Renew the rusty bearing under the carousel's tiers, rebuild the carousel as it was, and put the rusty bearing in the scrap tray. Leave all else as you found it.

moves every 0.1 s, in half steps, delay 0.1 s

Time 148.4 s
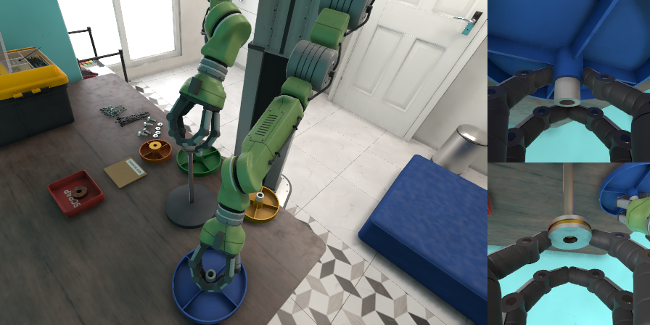C544 R479596362472581448588500452029t519479644i518524645m482504639r482495639e490572467 L498648308480581445594500466019t519516646i518481645m482495641r482505641e547561401

hold
hold
Rt500537480i501447466m500467475r500533475
Rt500514495i500478493m500487493r500513493
Rt500499500i500500501m500499500r500501500
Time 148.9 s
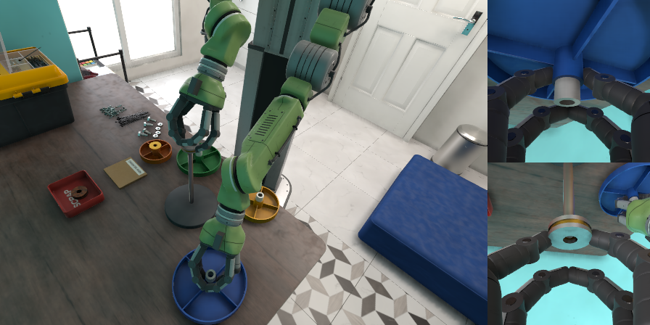C544 R479596362472581449588500452030t518479645i518524646m482504639r482495640e490572467 L498648308480581445594500466019t519516646i518481645m482495641r482505641e547561401

Rt500499500i500501500m500501500r500499500
Rt500499500i500501500
R499500503t500499499i500501499m500501499r500499499
Rt500494500i500504499m500507501r500493501
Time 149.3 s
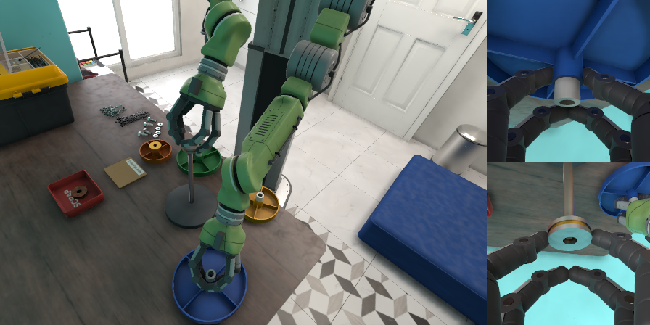C544 R479596362472581449588500452035t518476645i518527647m482507640r482493641e490572467 L498648308480581445594500466019t519516646i518481645m482495641r482505641e547561401

Rt500489501i500508500m500519504r500481504
Rt500492501m500521505r500480505
R501498502t500497501i500503500m500517504r500484504
Ri500499500r500491502
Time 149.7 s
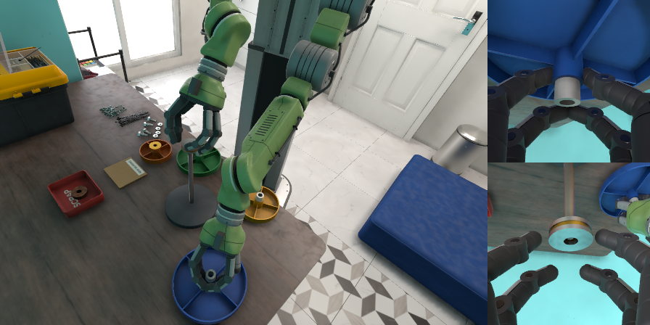C544 R479596362472581449588500452051t518467646i518534646m482525644r482475645e490572467 L498648308480581445594500466019t519516646i518481645m482495641r482505641e547561401

R501490502m500505501r500495501
R501480502t500502501i500498501m500499501r500502501
R503476503t500507501i500493501m500492501r500509501
R503478503t500512500i500488500m500489500r500511500
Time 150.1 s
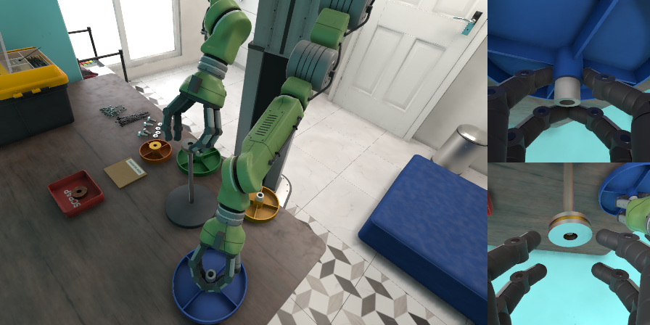C544 R479594362472581449588500452048t518468647i518532647m482530646r482470647e490571466 L498648308480581445594500466019t519516646i518481645m482495641r482505641e547561401

Rt500513500i500487500m500489500r500511500
Rt500506500i500494500m500495500r500506500
R501498502t500504500i500494500m500496500r500504500
Rt500505498i500493498m500494498r500507498
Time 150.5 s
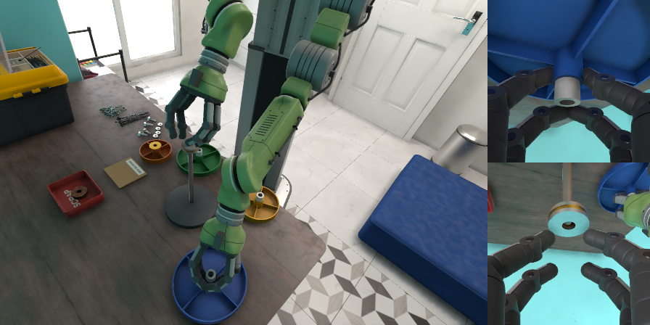C544 R480592362472581449588500452024t518481647i518521647m482519646r482482647e490571465 L498648308480581445594500466019t519516646i518481645m482495641r482505641e547561401

Rt500514495i500480492m500481493r500519492
Rt500500501i500499500m500500501r500499500
Rt500496502
R499506503
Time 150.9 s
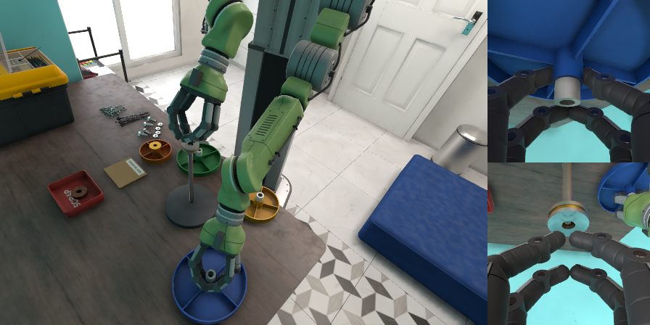C544 R480592362472581449588500452007t518487646i518511644m482511645r482490644e490571465 L498648308480581445594500466019t519516646i518481645m482495641r482505641e547561401

R500514504498500501500
R501520506t500499500
R499524507
R498536510
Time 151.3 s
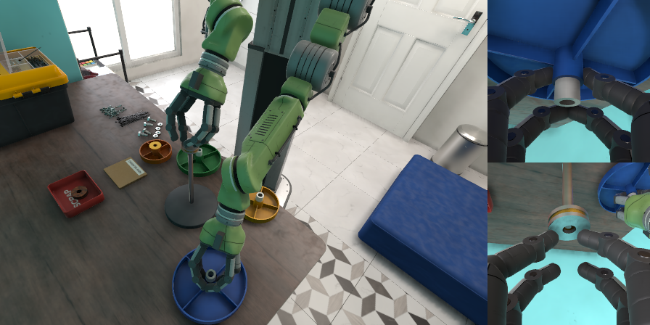C544 R480594362471580448588500452016t518484646i518516646m482517647r482483646e490572467 L498648308480581445594500466019t519516646i518481645m482495641r482505641e547561401

R498544510i500501501
R499554507t501498501i500501501
R498566505
R498566505i500502502
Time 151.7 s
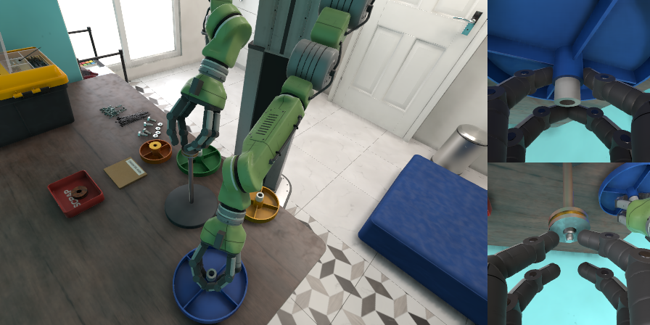C544 R480600363472580447588499452016t518484646i518516645m482517647r482483646e490574469 L498648309480581445594500466019t519516646i518481645m482495641r482505641e547561401

R499564507
R499562507t501497501
R499564507i500503502
R498564505
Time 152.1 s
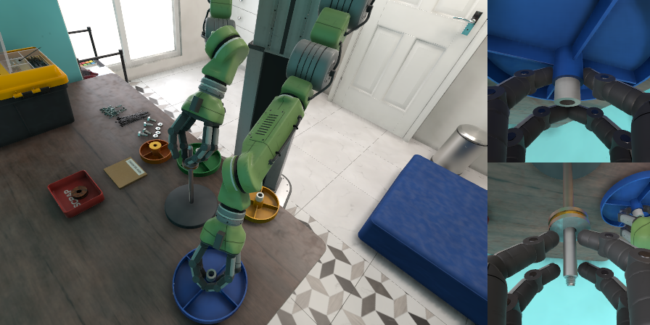C544 R480609363472580448588499452016t518484646i518516646m482517647r482483646e490576471 L498648309480581445594500466019t519516646i518481645m482495641r482505641e547561401

R497564508t501497502i500504503
R499564507
R499564507
R498564505t501496501i500505502
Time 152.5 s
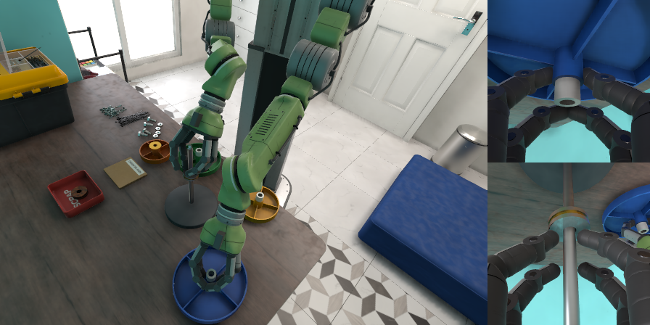C544 R480619363472580448588500452015t518484647i518515646m482517647r482483646e490577472 L498648309480581445594500466019t519516646i518481645m482495641r482505641e547561401

R498562505
R497562508
R497562508
R499562507t501496502i500506503
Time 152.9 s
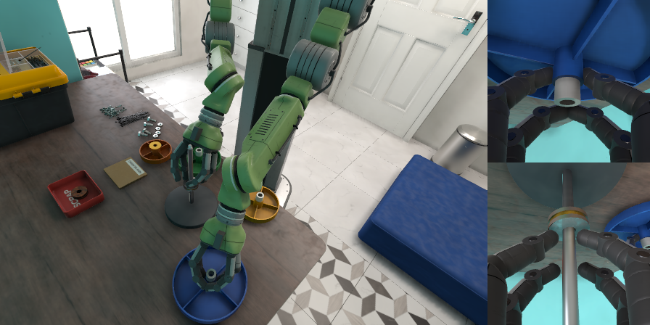C544 R480629363472580448588500452016t519484646i518516646m482517647r482483646e490578472 L498648309480581445594500466019t519516646i518481645m482495641r482505641e547561401

R499562507
R497562508i500507503
R497562508
R499560507t501495501
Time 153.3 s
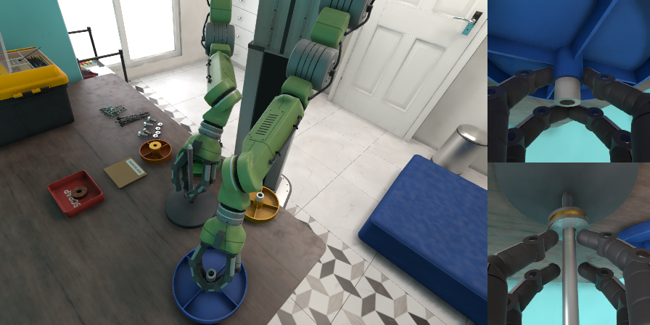C544 R479638363472580448588500452016t519484647i518515647m482517647r482483646e490579471 L498648309480581445594500466019t519516646i518481645m482495641r482505641e547561401

R499558507i500508502
R498550510
R496542511
R495546513i500510504
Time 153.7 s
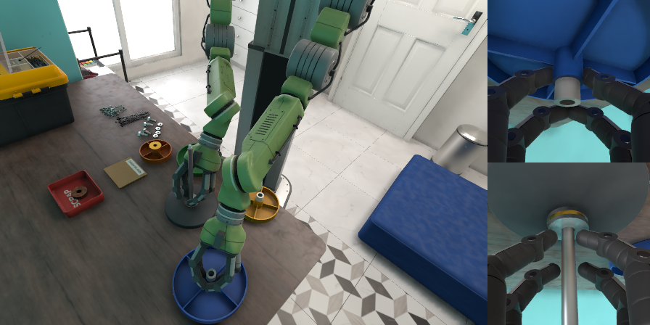C544 R480645362472580447588499452016t519482647i518514645m482517647r482483646e490579470 L498648309480581445594500466019t519516646i518481645m482495641r482505641e547561401

R496550515t500498501i500511505
R494550516t499502499i500504502m500495498r500503499
R494550516t499506498i500497500m500490496r500508497
Rm500491497
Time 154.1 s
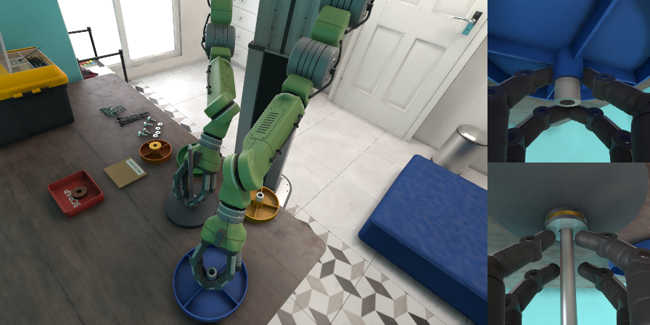C544 R480645362472580446588498452017t519481646i518514643m482514646r482485646e490579470 L498647309480581445594500466019t519516646i518481645m482495641r482505641e547561401

Rt500506499
R494546516t500509498i500493500m500495498r500505498 L499498498
R495532513t500518494i500482495m500485493r500516493 L499492498
R496518511t500522492i500476491m500480489r500520490 L498482496
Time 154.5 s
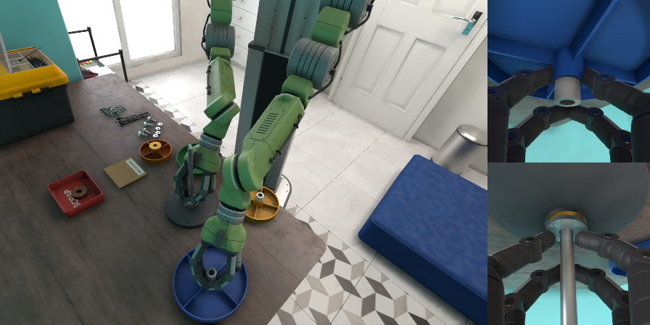C544 R480645362472580447587499452014t518482646i518512642m482506643r482492643e490580470 L498647309480581445594500466019t519516646i518481645m482495641r482505641e548562401

R498500505t501514495i500487496m500491495r500510495 L497462499501500502500
R500488500t501499499i500504502m500509502r500492502 L497440503499500503500
R500486500t501489500i500516504m500522504r500479504 L498418510
R501486502t500487501i500518504m500522504r500479504 L498400516498502501500
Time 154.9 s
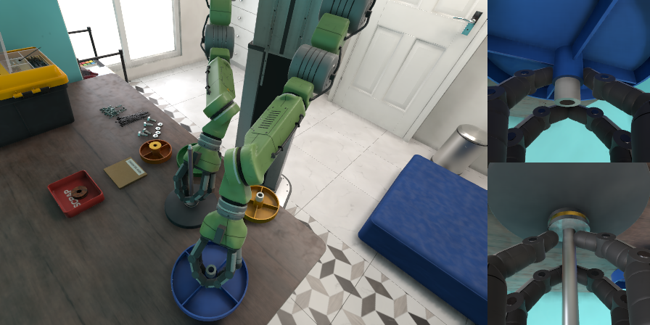C544 R479644362472581449588500452015t518483646i518513644m482509643r482491643e490579470 L498638309479581445594501466019t519516646i518481645m482495641r482505641e551567407

R503490512t500490501i500514502 L496390520
R507484516t500497501i500505501 L491390524500502500500
R515474528i500501500 L489390525500504500500
R523466540 L489394529500504500500
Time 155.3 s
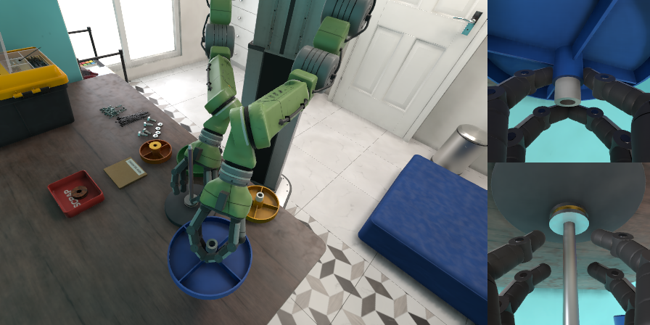C544 R481641364472581448588500452042t519471647i518529647m482527647r482473647e490580474 L496614313478580445593501464019t519516646i518481645m482495641r482505641e553567412

R525462555r500499500 L486398541500504500500
R522466569 L481406555500504500500
R514482584500502500500 L475422571501504497500
R504496592 L469438586501504497500
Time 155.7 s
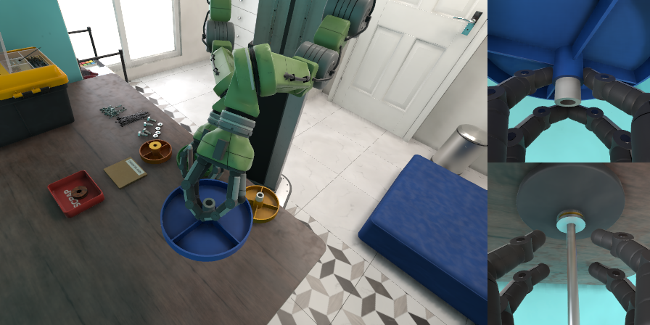C544 R485634377472581448588500452041t519472647i518529647m482528647r482472647e488580488 L493594323476580445592501461019t519516646i518481645m482495641r482505641e552566417

R499506601500502500500 L465460597501504497500
R498510604 L463478602501504497500
R498510604500502500500 L464492601502504499500
R499510599 L466498596502504499500
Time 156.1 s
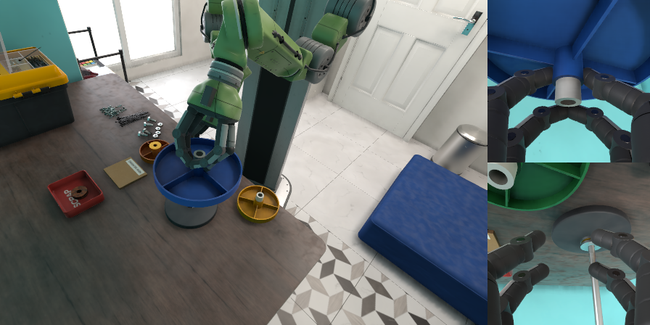C544 R485635399471581449587500451041t519472647i518529647m482528647r482472647e483578508 L486586344475581446591500458019t519516646i518481645m482495641r482505641e552568427

R499508586 L472500583501504497500
R501508570500502500500 L479502566
R502504548 L487502543500502500500
R500502529 L492500526
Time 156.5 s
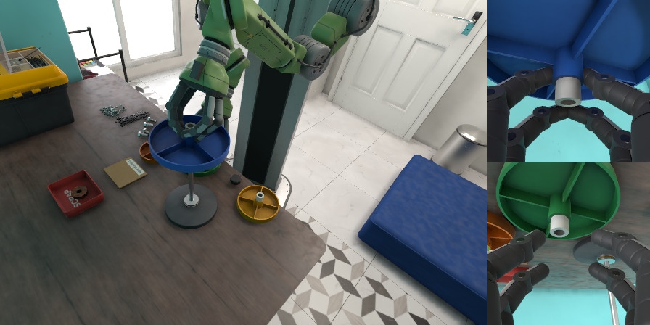C544 R485636416471581449586500450041t519472647i518529647m482528647r482472647e476574520 L480586360475581447590499456019t519516646i518481645m482495641r482505641e553569433

R501502513 L497498512
Lt500473486i499538480
hold
L503500501
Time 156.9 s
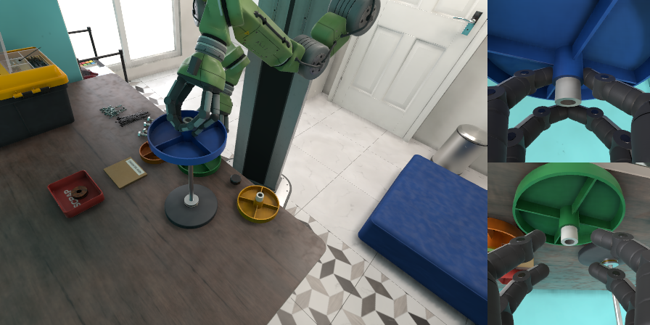C544 R485637419471581449586500450041t519472647i518529647m482528647r482472647e476574521 L479586362474581447590500456019t519516646i518481645m482495641r482505641e553569433

hold
hold
hold
R503500501 L503500501
hold
